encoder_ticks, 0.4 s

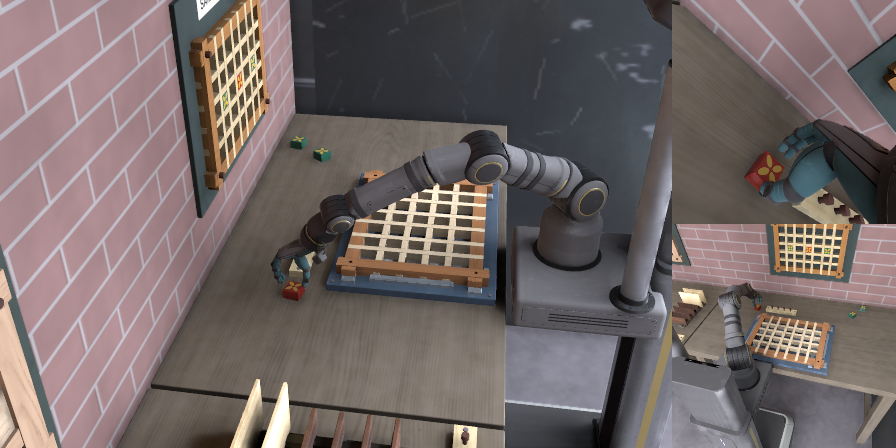R joints -31 55 -20 66 -9 30 42, 654 166 24, 0 0 -100, 98 -20 0, 43, tips 12 11 104, 18 67 106, 4 67 105. Torso joints 521. Base. Camera 285 1535 1072, 16 -83 -54, -98 -18 -2
1694,2675,1823,2794,1949,2391,2526,43,12,11,104,18,67,106,4,67,105,521,0,0,2048

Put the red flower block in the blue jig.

1692,2696,1820,2799,1949,2367,2535,32,12,17,104,18,60,106,4,62,105,521,0,0,2048
